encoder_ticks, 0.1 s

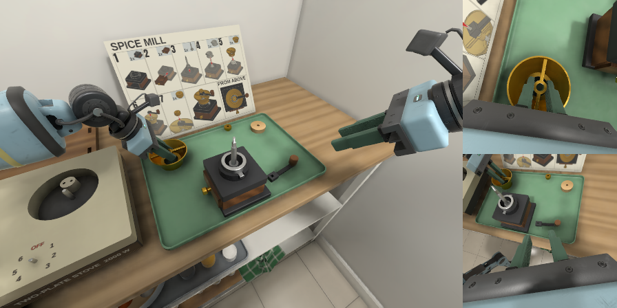R joints 108 70 -55 131 -85 71 13, 452 -214 197, 43 50 -76, 76 -65 0, 32. L joints 115 47 -88 98 -85 60 -16, 577 159 42, 20 -46 -87, -91 -42 1, 21. Torso joints 375. Base. Head -2 46. Camera 206 -3 418, 69 -2 -72, -4 -100 0
3282,2846,1425,3542,1081,2857,2194,32,3355,2581,1048,3163,1085,2736,1866,21,375,0,0,2048,2025,2573

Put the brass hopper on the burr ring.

3282,2846,1425,3543,1081,2857,2194,32,3368,2582,1052,3174,1079,2743,1894,1,375,0,0,2048,2025,2571
